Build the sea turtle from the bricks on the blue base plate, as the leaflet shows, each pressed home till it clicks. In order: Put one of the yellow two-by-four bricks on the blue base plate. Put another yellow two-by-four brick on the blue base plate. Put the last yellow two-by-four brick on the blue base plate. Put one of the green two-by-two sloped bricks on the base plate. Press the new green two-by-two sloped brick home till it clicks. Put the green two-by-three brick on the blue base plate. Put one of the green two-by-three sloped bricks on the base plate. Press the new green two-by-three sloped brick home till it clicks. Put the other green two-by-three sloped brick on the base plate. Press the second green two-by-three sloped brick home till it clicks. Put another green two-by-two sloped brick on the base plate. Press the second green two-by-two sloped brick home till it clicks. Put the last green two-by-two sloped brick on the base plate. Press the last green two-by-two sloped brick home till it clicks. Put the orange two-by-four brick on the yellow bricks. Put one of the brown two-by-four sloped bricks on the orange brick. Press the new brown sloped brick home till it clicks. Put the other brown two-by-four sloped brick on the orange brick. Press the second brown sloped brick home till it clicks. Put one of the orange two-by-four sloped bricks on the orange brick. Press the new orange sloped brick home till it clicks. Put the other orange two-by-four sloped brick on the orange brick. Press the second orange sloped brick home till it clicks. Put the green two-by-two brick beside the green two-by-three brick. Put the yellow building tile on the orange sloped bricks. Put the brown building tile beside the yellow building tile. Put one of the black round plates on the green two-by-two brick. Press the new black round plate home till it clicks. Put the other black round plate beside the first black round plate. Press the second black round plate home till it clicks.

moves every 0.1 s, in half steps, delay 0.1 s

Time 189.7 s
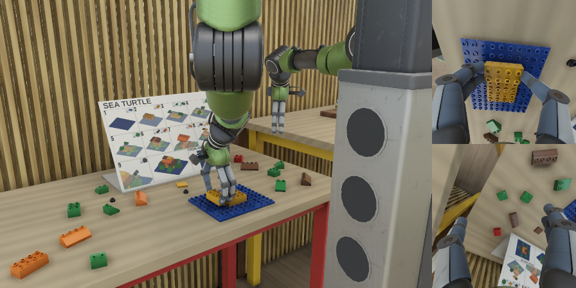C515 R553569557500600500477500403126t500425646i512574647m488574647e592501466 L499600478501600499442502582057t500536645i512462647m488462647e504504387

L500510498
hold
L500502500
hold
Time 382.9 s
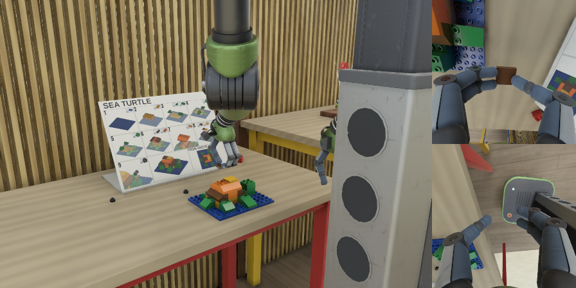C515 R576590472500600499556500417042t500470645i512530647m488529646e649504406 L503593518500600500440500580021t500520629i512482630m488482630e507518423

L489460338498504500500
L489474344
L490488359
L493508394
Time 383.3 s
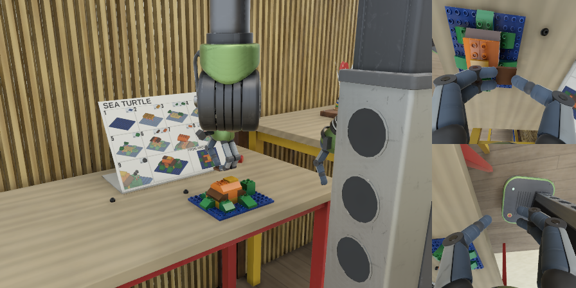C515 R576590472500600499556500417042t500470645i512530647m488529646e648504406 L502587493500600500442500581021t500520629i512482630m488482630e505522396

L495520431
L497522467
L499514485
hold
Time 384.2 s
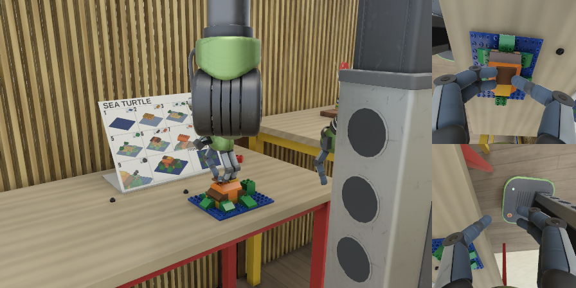C515 R576590472500600499556500417042t500470645i512530647m488529646e648504406 L501590481500600500442500582021t500520629i512482630m488482630e504521382

L502500498503500503500
L506500499507502504500
L506502499507502504500
L504504499
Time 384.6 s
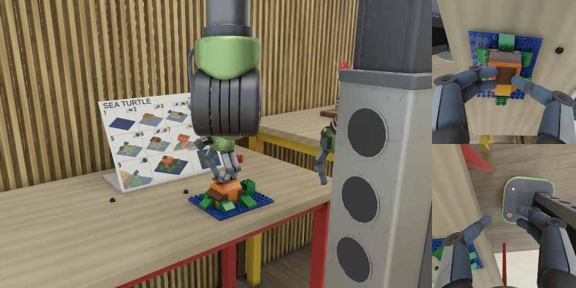C515 R576590472500600499556500417042t500470645i512530647m488529646e648504406 L501590481499600502443498582021t500520629i512482630m488482630e503521381

L502506500
L502506500t500496498m500502500
hold
L502504500
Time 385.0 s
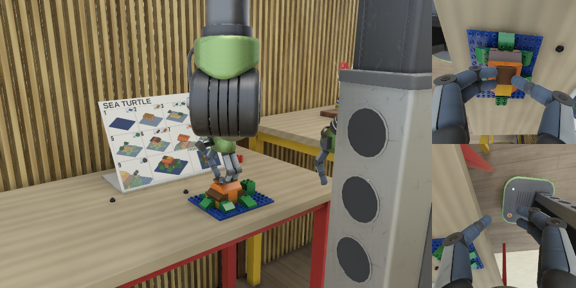C515 R576590472500600499556500417042t500470645i512530647m488529646e648504406 L502591482498600503443496582021t500520629i512482630m488482631e503521381

hold
hold
hold
L500500500499500504500
L502498500497500505500
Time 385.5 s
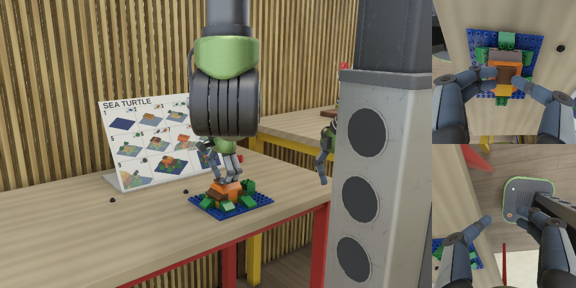C515 R576590472500600499556500417042t500470645i512530647m488529646e648504406 L502591482498600503443496582021t500520629i512482630m488482631e503521381

L504498501494500507500
L503498503494498507500
L502500502
L502504500
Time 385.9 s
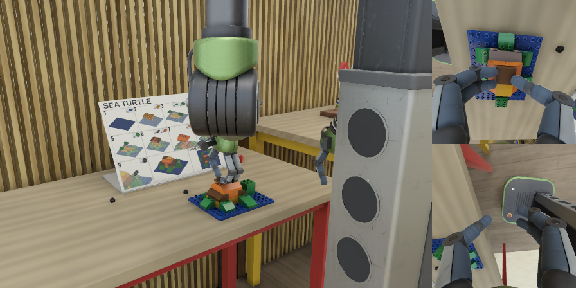C515 R576590472500600499556500417042t500470645i512530647m488529646e648504406 L502591482495600501443496582021t500520629i512482630m488482631e503521383

hold
hold
hold
L498508498t500493496i500504498m500504498
L499514496498500500500t500490494i500507497m500507497
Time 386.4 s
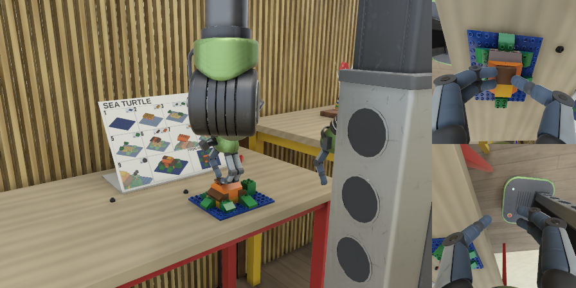C515 R576590472500600499556500417042t500470645i512530647m488529646e648504406 L503591482494600500442496582021t500520629i512482630m488482631e503521384

L499520494t500489493i500508496m500508496
L500526492i500509497
L500526492t500489494i500508497
L500528492496500499500t500489496i500509497
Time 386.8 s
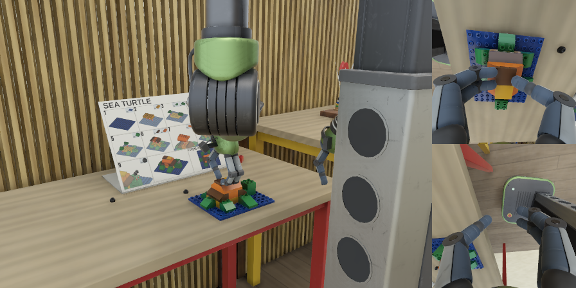C515 R576590472500600500556500417042t500470645i512530647m488529646e648504407 L503593482494600500443496582021t500520627i512482630m488482629e503521384

hold
L500526492
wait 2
L499512496t500494498i500504499m500504499
L498500498t500499500i500501500m500501500
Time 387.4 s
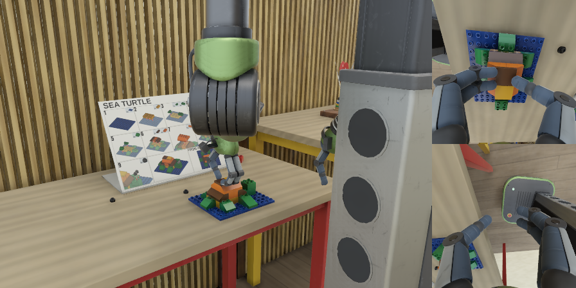C515 R576590472500600500556500417042t500470645i512530647m488529646e648504407 L503593482494600500443496582021t500520627i512482630m488482629e503521384

L500498500t500501500i500498500m500499500
Lt500503500i500497500m500497500
L500494500t500505500i500495500m500495500
L498488500t500508501i500491500m500491501
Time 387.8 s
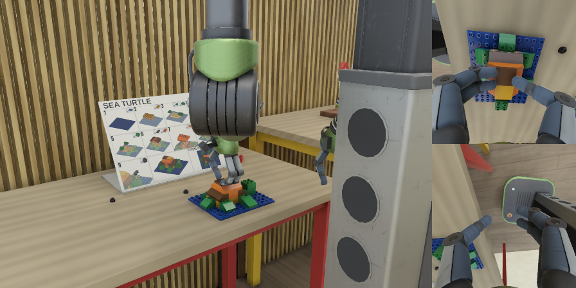C515 R576590472500600499556500417042t500470645i512530647m488529646e648505406 L503593482494600499443498582023t500521627i512481630m488481629e503521384

L488476499500498500500i500492500m500492501
L471470502500494500500t500505502
L431478505500482500500m500497501
L392490509500472498500
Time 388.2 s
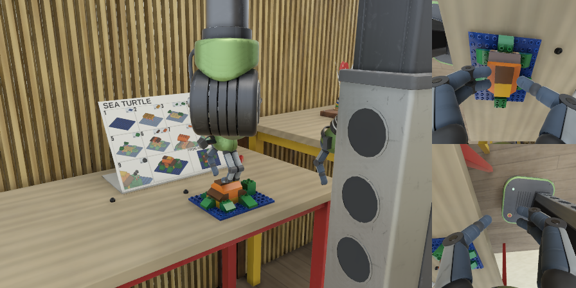C515 R576590472500600499556500417042t500470645i512530647m488529646e648504406 L501590482494600498442498581039t500529628i512472630m488473630e503521384

L361506510500460498500
L346514511502452498500
L342518512502448498500
L340520512502444498500i500499501
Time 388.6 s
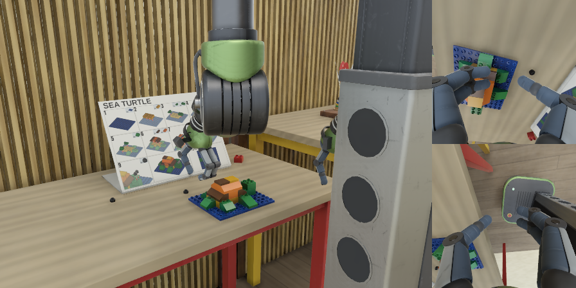C515 R576590472500600499556500417042t500470645i512530647m488529646e648504406 L482589484496600498427499569041t500530629i512472630m488471631e506522388

L340520512502444498500
L340520512502442498500
L340520512502444500500
L342520512502446500500
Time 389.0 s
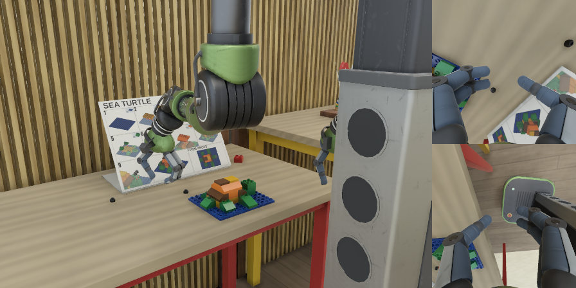C515 R576590472500600499556500417042t500470645i512530647m488529646e648504406 L456593486499600498410500543042t500530629i512471631m488471631e504522400

L352522511502454500500
L367522510502460500500
L398524506502472502500
L431524505502480502500
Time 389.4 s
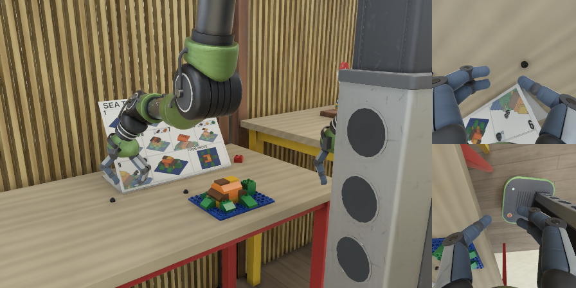C515 R576590472500600499556500417042t500470645i512530647m488529646e648504406 L431596488501600499401501516042t500530629i512471631m488471631e494520415

L463518500
hold
hold
hold
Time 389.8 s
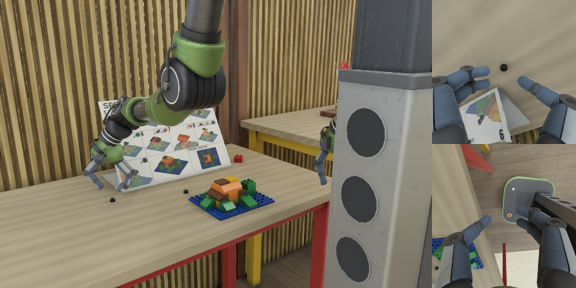C515 R576590472500600499556500417042t500470645i512530647m488529646e649504406 L422600488500600500400500508042t500530629i512471631m488471631e488518420

hold
L502504500t500495500i500505500m500505500
L502510500
L502514500t500495500i500505500m500505500
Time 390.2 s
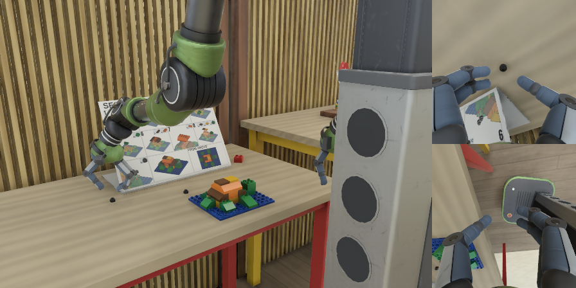C515 R576590472500600499556500417042t500470645i512530647m488529646e648504406 L422600489500600500400500508038t500528629i512473631m488473631e488518421

L502514498t500499500i500501500m500501500
L502514498t500494497i500505498m500505498
L502516498t500498500i500503500m500502500
L502526498t500494497i500505498m500505498
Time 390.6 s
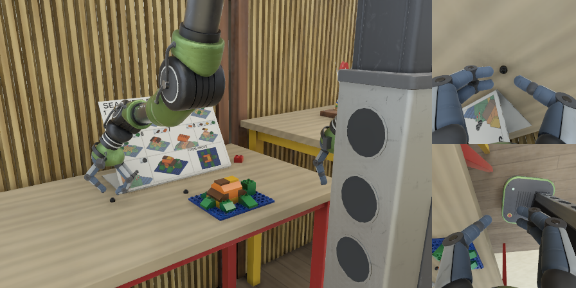C515 R576590472500600499556500417042t500470645i512530647m488529646e648504406 L422603489500600500400500508028t500523628i512477630m488478630e487517421

L500534498t500501502i500500501m500499501
L500534498i500500501m500500501
L500526500t500502502i500499501m500499501
hold
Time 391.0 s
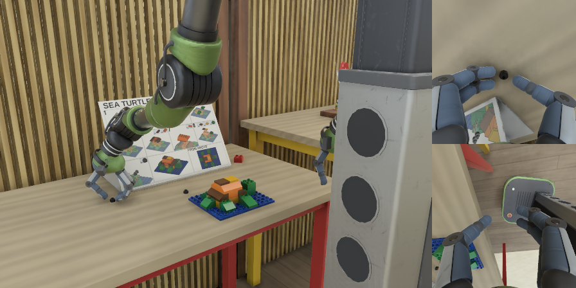C515 R576590472500600499556500417042t500470645i512530647m488529646e648504406 L422608489500600500400500508026t500522629i512479631m488479630e486516423

hold
hold
hold
L501502496t500495500i500505500m500505500
hold
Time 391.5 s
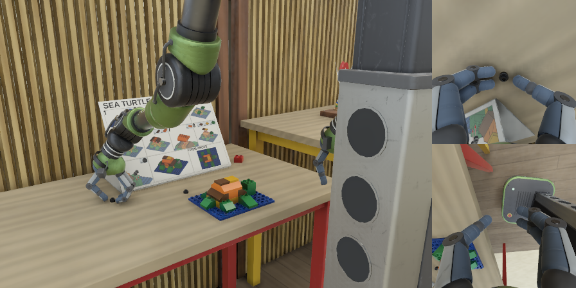C515 R576590472500600499556500417042t500470645i512530647m488529646e648504406 L422609489499600500400499508026t500522629i512479631m488479630e485516424

L501500494i500505500m500505500
Lt500496501i500505500m500505500
Lt500496501i500505500m500505500
Lt500496501i500505500m500505500
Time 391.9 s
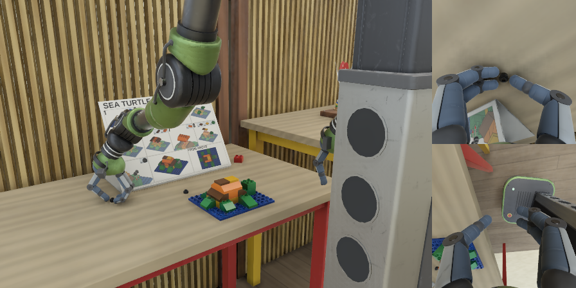C515 R576590472500600499556500417042t500470645i512530647m488529646e648504406 L422609489499600500400499508014t500516629i512485631m488485631e486516424

Lt500495500i500505500m500505500
Lt500495500i500505500m500505500
Lt500499500i500505500m500505500
L500498498500502498500t500499499i500501499m500501499
L500496498t500497498i500502498m500502498
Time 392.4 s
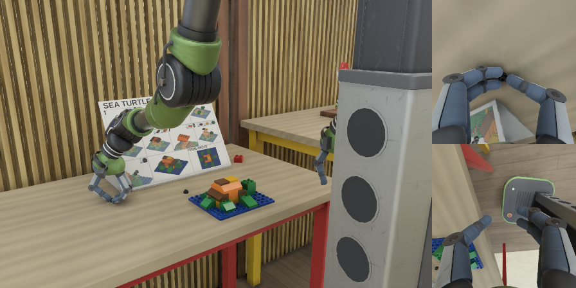C515 R576590472500600499556500417042t500470645i512530647m488529646e648504406 L422609488500600500400500508006t500512630i512490632m488489631e486516424

hold
L500494500m500503498
L500488498i500502499
L504480499
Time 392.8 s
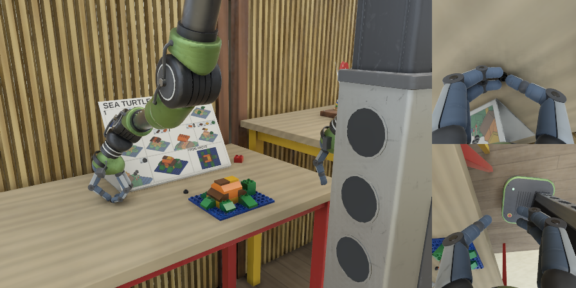C515 R576590472500600499556500417042t500470645i512530647m488529646e648504406 L422609488500600500400500508004t500511629i512490631m488490631e486516423

L518468500500504500500
L540458505500512500500
L580456507500524500500i500502499
L621458510500538500500
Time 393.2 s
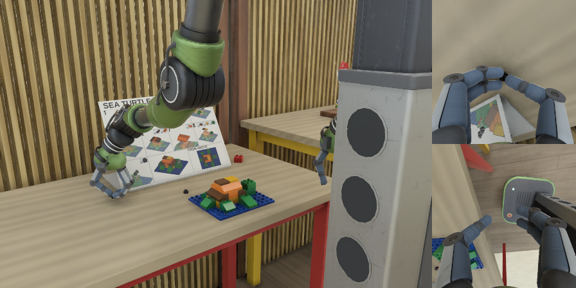C515 R576590472500600499556500417042t500470645i512530647m488529646e648504406 L425604489500600500401500511003t500510628i512491630m488491630e488518421

L651462513500552500500
L664464516500560500500
L666466516500566498500
L664468516500568498500
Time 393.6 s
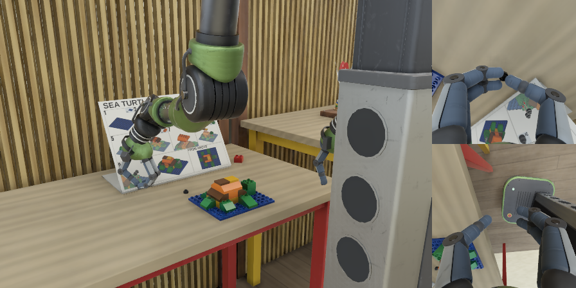C515 R576590472500600499556500417042t500470645i512530647m488529646e648504406 L446598491500600500406500535003t500510628i512491630m488491630e499521409

L664470516500570498500
L664470516500572498500
L664470518500572498500
L664468518500570498500
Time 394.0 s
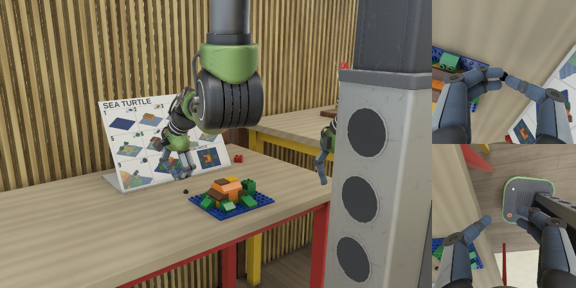C515 R576590472500600499556500417042t500470645i512530647m488529646e648504406 L473593494499600499427500568003t500510628i512491630m488491630e504522399

L666470516500568498500
L666470516500566498500
L661480515501558496500
L648490514501550496500
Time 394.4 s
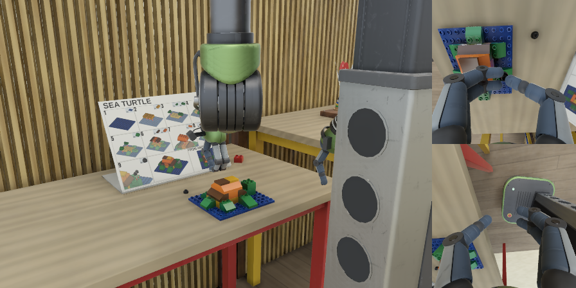C515 R576590472500600499556500417042t500470645i512530647m488529646e648504407 L500588497499600500458500591003t500510628i512491630m488491630e505522395

L614510513500536498500
L576524509498524498500
L540524505
hold
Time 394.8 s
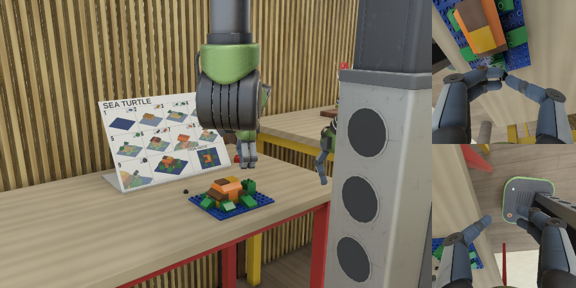C515 R576590472500600499556500417042t500470645i512530647m488529646e648504406 L520588499499600500480500598003t500510628i512491630m488491630e505522398

L504504499500502498500
hold
hold
L500500500
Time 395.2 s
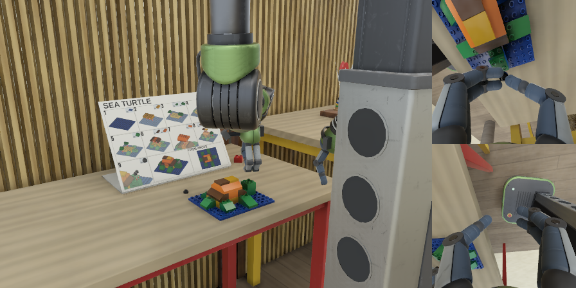C515 R576590472500600499556500417042t500470645i512530647m488529646e648504406 L522590499500600499483501599003t500510628i512491630m488491630e505522399

L500504500
L498510502
L498518502
L498524502
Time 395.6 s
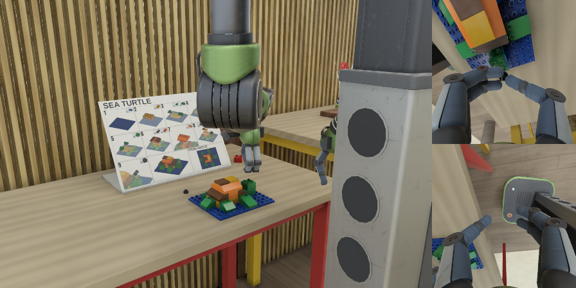C515 R576590472500600499556500417042t500470645i512530647m488529646e648504406 L522591499500600499483501599003t500510628i512491630m488491630e505522399

L498526500
L498522500
L500516500
L500512500
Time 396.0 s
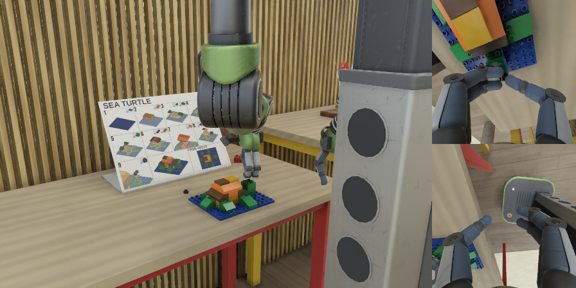C515 R576590472500600499556500417042t500470645i512530647m488529646e648504406 L522595499500600499483501599003t500510628i512491630m488491630e505522400

L500508498
hold
hold
hold
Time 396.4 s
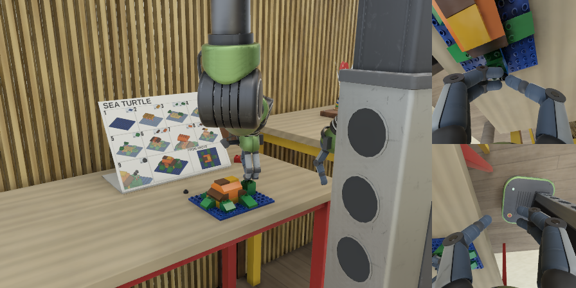C515 R576590472500600499556500417042t500470645i512530647m488529646e648504406 L522596499500600499483501599003t500510628i512491630m488491630e506522400

hold
L500500500502500500500i500501499
Lt500499500i500501500m500501500
Lt500501500i500499500m500499500
Lt500502500i500498500m500498500
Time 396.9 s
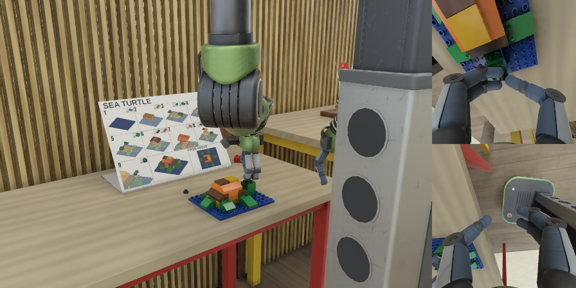C515 R576590472500600499556500417042t500470645i512530647m488529646e648504406 L522596499500600500483500599003t500510628i512490630m488490630e506522400

L500496498t500504500i500496500m500496500
L500492498t500505500i500495500m500495500
L500488492t500510500i500490500m500490500
L501488488t500508501
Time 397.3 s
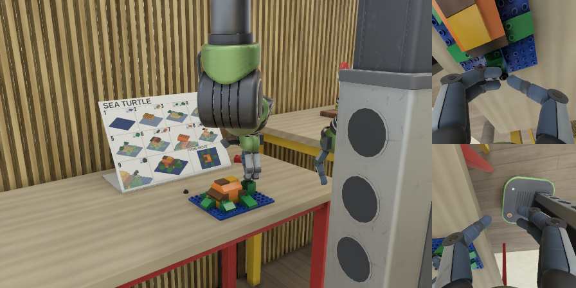C515 R576590472500600499556500417042t500470645i512530647m488529646e648504406 L522596499500600500483500599010t500514629i512487630m488487630e505522400

hold
hold
Lt500501500
hold
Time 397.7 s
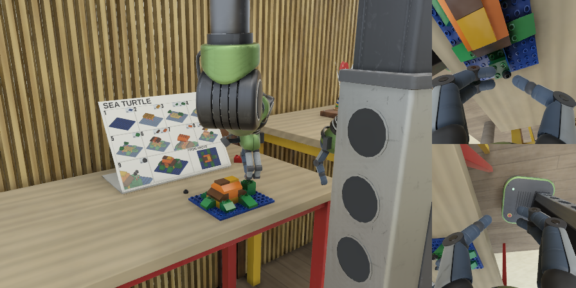C515 R576590472500600499556500417042t500470645i512530647m488529646e648504406 L522594498500600500483500599026t500522629i512479631m488479630e505522398

hold
L500496490
L500494482
L499496477
L498500479
L499504487
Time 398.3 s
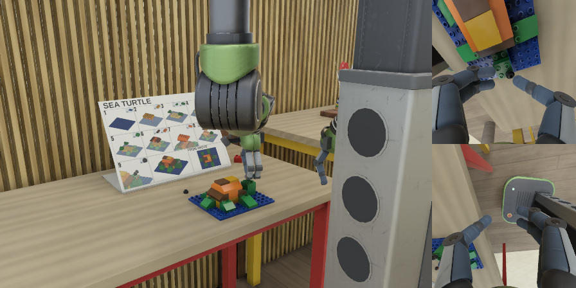C515 R576590472500600499556500417042t500470645i512530647m488529646e648504406 L522594496500600500483500599026t500522629i512479631m488479630e505522396

L499508494
hold
L500506498
L501504496
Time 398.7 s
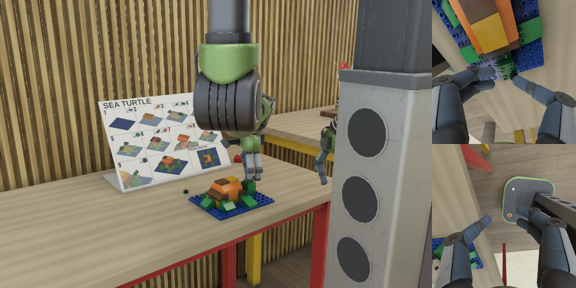C515 R576590472500600499556500417042t500470645i512530647m488529646e648504406 L522595495500600500483500599026t500522629i512479631m488479630e504522395

L503504495t500501501
L504502493
L504502493
L501506494
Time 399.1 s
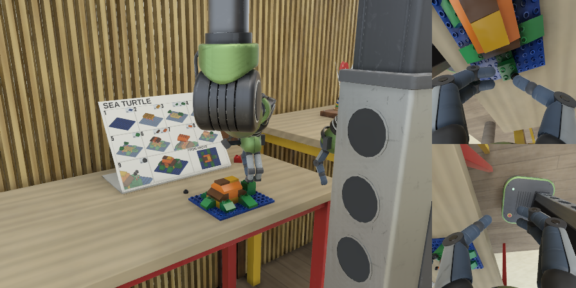C515 R576590472500600499556500417042t500470645i512530647m488529646e648504406 L523595494500600500483500599027t500522629i512479631m488479630e504522395

L499512496
L498516498498500500500
L498520498496500499500
hold
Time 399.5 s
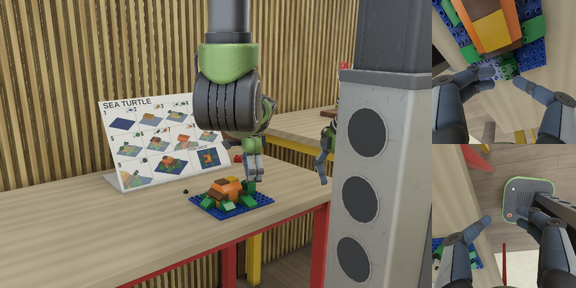C515 R576590472500600499556500417042t500470645i512530647m488529646e648504406 L523595494500600501483499599026t500522628i512479631m488479630e504522395

Lt500502503
L499508494498500502500t500503504
L500500492t500504504
L500490492500500500500t500504504
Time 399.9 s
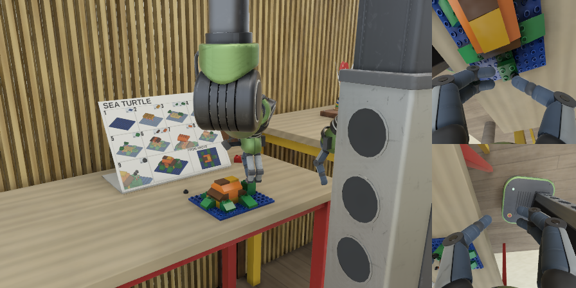C515 R576590472500600500556500417042t500470645i512530647m488529646e648504407 L523596494500600501483499599024t500520627i512479631m488479630e504522395

L499480494t500504504
L498480498
Lt500501500
L500494500t500498498
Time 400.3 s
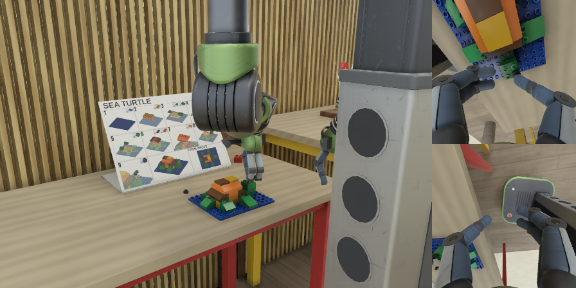C515 R576590472500600499556500417042t500470645i512530647m488529646e648505406 L523594493500600501483499599029t500525632i512479631m488479630e504522394

hold
hold
hold
L500490498
L497482497
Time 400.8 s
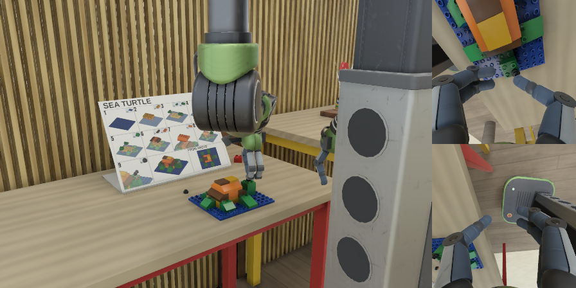C515 R576590472500600499556500417042t500470645i512530647m488529646e648504406 L523593493500600500483500599027t500523630i512479631m488479630e504522394

L482476500500494500500
L460476506500486500500
L423482514500470500500
L391490519500454500500
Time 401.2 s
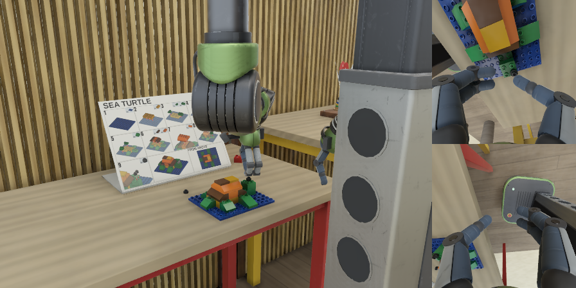C515 R576590472500600499556500417042t500470645i512530647m488529646e648504406 L521590494500600501480500598027t500523630i512479631m488479630e504522393

L368498524500440500500
L359502524500432502500
L357508526500428502500
L359514524500428502500
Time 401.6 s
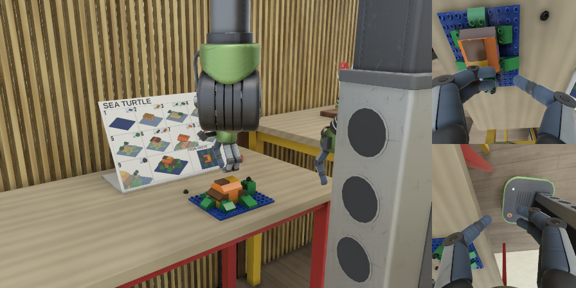C515 R576590472500600499556500417042t500470645i512530647m488529646e648504406 L502589497501600500453500588027t500523630i512479631m488479630e505522396

L370532523500434502500
L389548519500444502500
L424556512500462502500
L457550507500478502500
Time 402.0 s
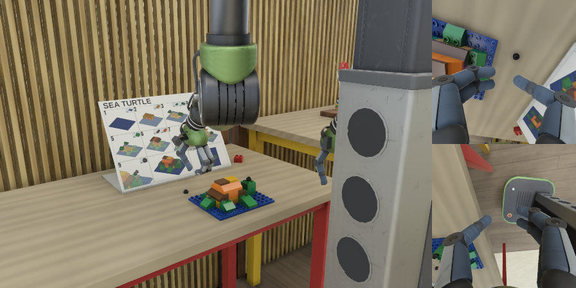C515 R576590472500600499556500417042t500470645i512530647m488529646e648504406 L480593501501600500424500564027t500523630i512479631m488479630e504522406

L483534502
hold
hold
L500500498502500500500
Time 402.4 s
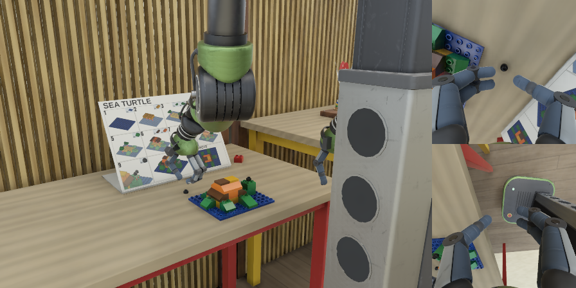C515 R576590472500600499556500417042t500470645i512530647m488529646e648504406 L475600502500600500418500557027t500523630i512479631m488479630e503521410

hold
hold
hold
L498510500
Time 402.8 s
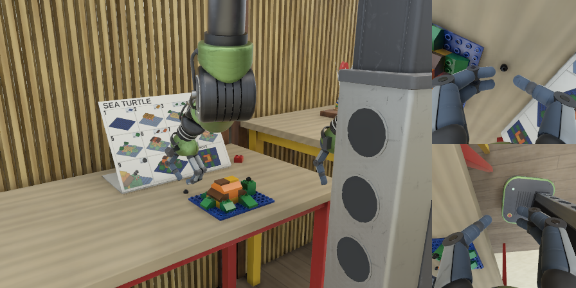C515 R576590472500600499556500417042t500470645i512530647m488529646e648504406 L475600502500600500418500557027t500523630i512479631m488479630e503521410

L496522501
L493530503
L496532501
L498532502
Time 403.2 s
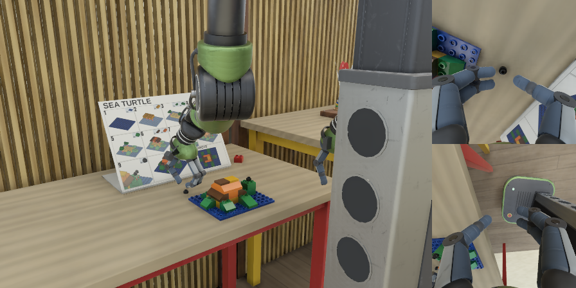C515 R576590472500600499556500417042t500470645i512530647m488529646e648504406 L474603503500600500418500557027t500523630i512479631m488479630e502521411

L500532498
L500526498
L500520498
L500510500500500500500
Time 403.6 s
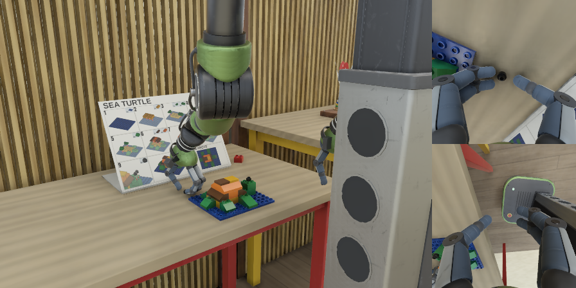C515 R576590472500600499556500417042t500470645i512530647m488529646e648504406 L474608503500600500418500557027t500523630i512479631m488479630e502521414

hold
L500502498
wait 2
Lt500495500i500505500m500505500
hold
Li500505500m500505500
